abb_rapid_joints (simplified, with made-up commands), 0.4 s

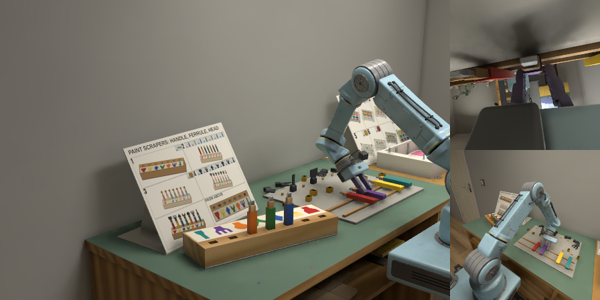R joints 2 49 -15 99 -27 91 -43, 451 -112 886, -70 0 -71, 0 -100 0, 30. Torso joints 519. Base. Camera -519 1579 1526, 66 -70 -26, -73 -69 0
MoveAbsJ [1.9,49.1,-14.9,98.6,-27.4,91.5,-43.3], v10, fine, tool0;
g_MoveTo 29.8;
Set_torso [518.8];
Set_base [0.0,0.0,0.0];

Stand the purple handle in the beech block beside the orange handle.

MoveAbsJ [2.1,49.4,-14.9,100.3,-26.5,88.8,-42.6], v40, fine, tool0;
Set_base [0.1,0.2,0.0];
